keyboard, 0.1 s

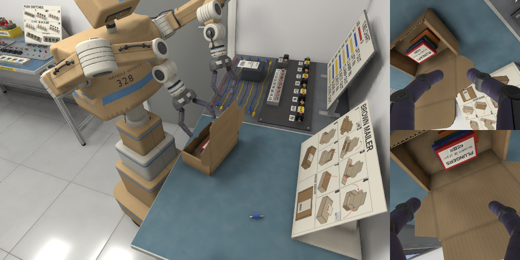R -24 615 677, 48 82 -30, 80 -27 54, 94, tips 0 -56 146, 0 55 146. L 82 586 832, 15 89 -44, 94 0 34, 31, tips 0 24 146, 0 -23 147. Base. Camera 1643, -5 69 73, 100 8 0

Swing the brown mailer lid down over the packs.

R> a1 r8 s3 i3 e2 l1 x1 L> d9 r1 s3 e4
